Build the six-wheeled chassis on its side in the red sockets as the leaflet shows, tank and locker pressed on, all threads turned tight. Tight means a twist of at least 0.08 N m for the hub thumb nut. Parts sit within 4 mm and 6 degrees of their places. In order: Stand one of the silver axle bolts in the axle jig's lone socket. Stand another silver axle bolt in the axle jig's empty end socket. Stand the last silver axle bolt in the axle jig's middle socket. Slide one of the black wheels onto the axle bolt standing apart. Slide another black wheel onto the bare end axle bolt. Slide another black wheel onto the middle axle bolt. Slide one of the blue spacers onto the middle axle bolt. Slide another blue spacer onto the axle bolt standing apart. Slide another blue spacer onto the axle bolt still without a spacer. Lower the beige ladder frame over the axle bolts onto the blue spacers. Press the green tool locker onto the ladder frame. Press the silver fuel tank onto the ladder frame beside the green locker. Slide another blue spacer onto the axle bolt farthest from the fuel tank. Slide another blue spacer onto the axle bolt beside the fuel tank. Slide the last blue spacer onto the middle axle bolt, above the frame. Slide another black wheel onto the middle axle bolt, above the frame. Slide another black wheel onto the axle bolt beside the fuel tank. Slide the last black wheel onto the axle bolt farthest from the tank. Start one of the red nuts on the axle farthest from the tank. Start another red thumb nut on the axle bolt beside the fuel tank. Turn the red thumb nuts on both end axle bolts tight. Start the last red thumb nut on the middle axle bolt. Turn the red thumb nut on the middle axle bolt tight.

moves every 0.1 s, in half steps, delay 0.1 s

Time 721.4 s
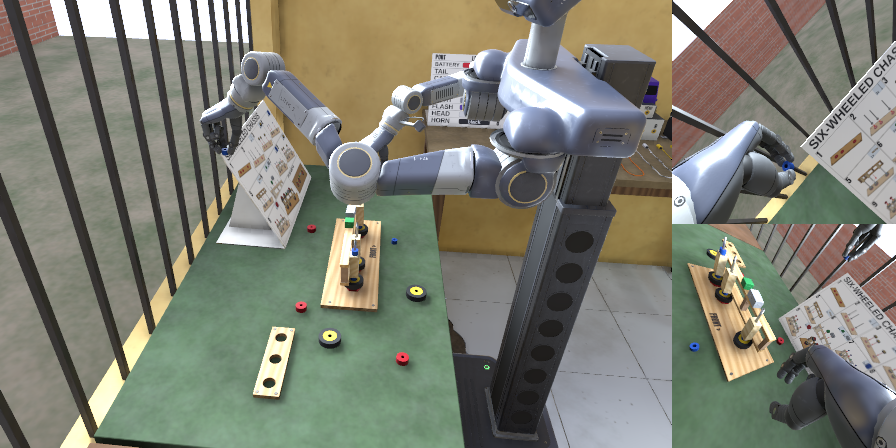C532 R531660570500600500413500451034t515522624i524571625m506572626r490541566l478539560e619602625 L442614516495600502592505460009t515466625i524444626m506441625r490459560l479460554e513599450

L598482520500516500500
L608496523500518498500t500494498m500503499e502522476
L616508524500518498500r499499499l500499500e502522482
L616518524500518498500e503530486
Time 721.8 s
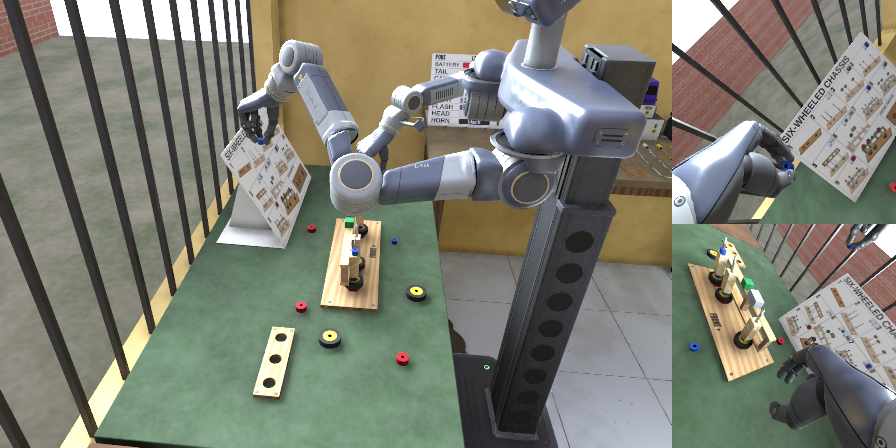C532 R531660570500600500413500451034t515522624i524571625m506572626r490541566l478539560e619602625 L464611522495600503586506449009t515466624i524444626m506441625r490459560l479460554e513602445

L614526524500520498500l500500499e505536492
L612536524500520498500e506538501
L610542523500518498500e506536501
L610548525500520498500
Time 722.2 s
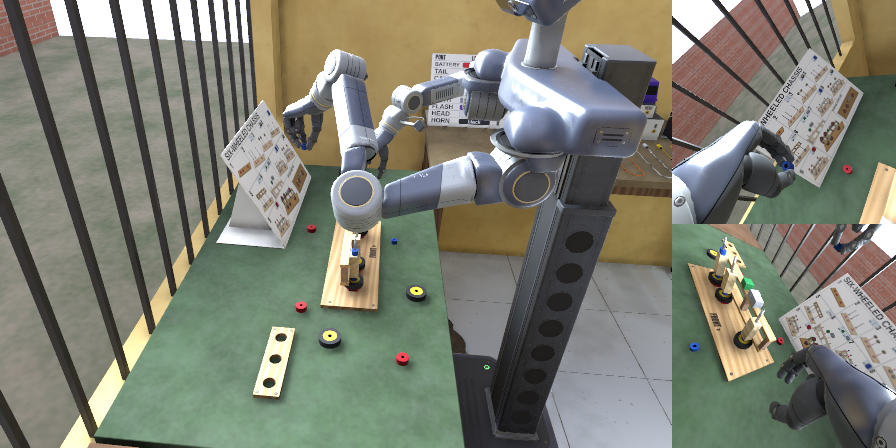C532 R531660570500600500413500451034t515522624i524571625m506572626r490541566l478539560e619602625 L489618527495600503578506437009t515466624i524444626m506441625r490458559l478460553e514609442

L608552523500520498500
L604556523500518498500
L598558520500518500500e511538511
L577568516500514500500e514540503
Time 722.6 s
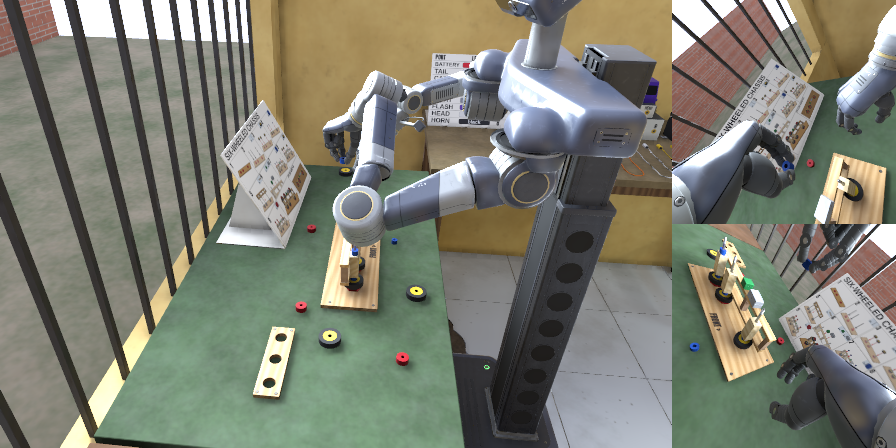C532 R531660570500600500413500451034t515522624i524571625m506572626r490541566l478539560e618602625 L512630533496600504568505427009t515466624i524444626m506441625r490458559l478460553e516618445

L551576509500508498500e517546496
L526568503500504498500e517544488
L508554499e516534486
L502532498
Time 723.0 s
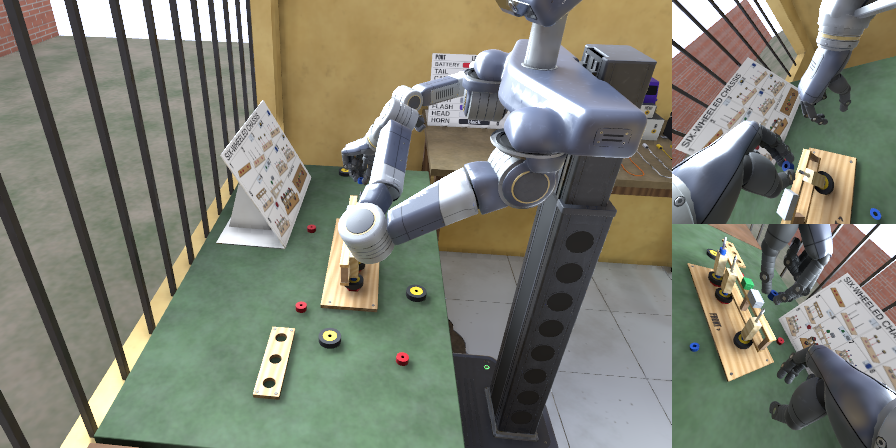C532 R531660570500600500413500451034t515522624i524571625m506572626r490541566l478539560e618602626 L521645535497600504563505423009t515466624i524444626m506441625r490458559l478460553e519627444

L502512498
L502502498
hold
hold
L502500498t502494499
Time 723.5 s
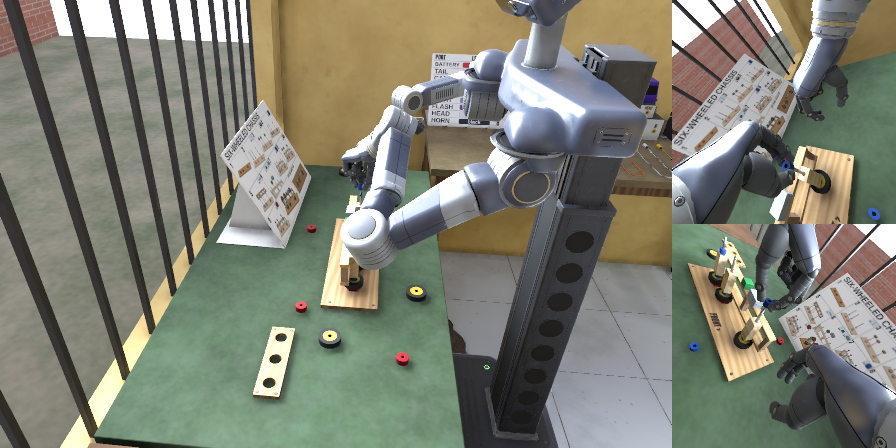C532 R531660570500600500413500451034t515522624i524571625m506572626r490541566l478539560e618602625 L522648535497600504563505423009t515466624i524444626m506441625r490458559l478460553e521630443

L504500500
hold
L504502498t501495498
L502510496m500502499l501500501
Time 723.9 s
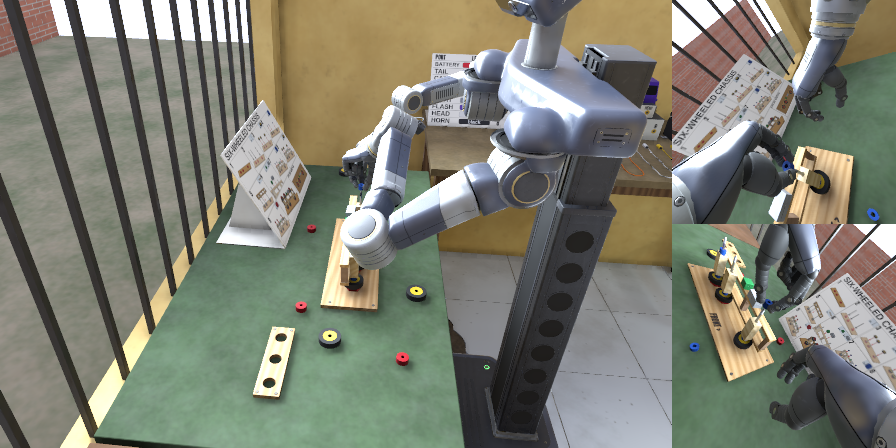C532 R531660570500600500413500451034t515522624i524571625m506572626r490541566l478539560e618602625 L522648535497600504563505423009t516466625i524443626m506441625r490458559l478460553e521630443

L502520498
L502532498t500495499r500500501
L502540498
L502538498
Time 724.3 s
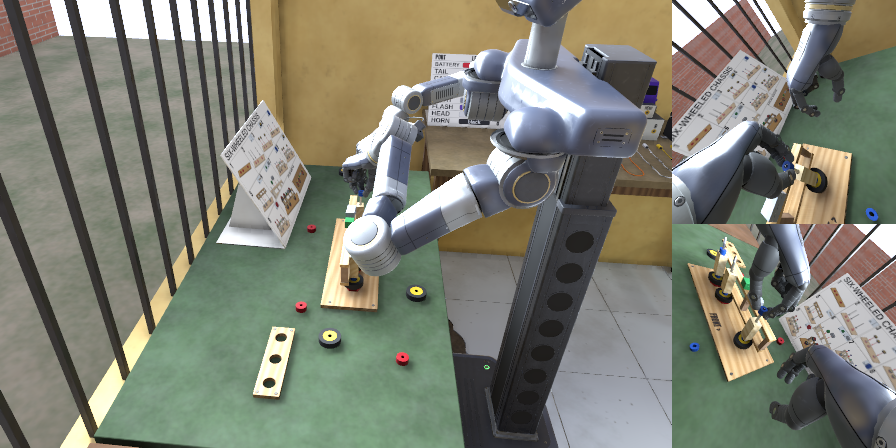C532 R531660570500600500413500451034t515522624i524571625m506572626r490541566l478539560e618602625 L522654535497600504563505423009t515466624i524444626m506441625r490458560l479460554e522633442

L502530496
L502516498
hold
hold
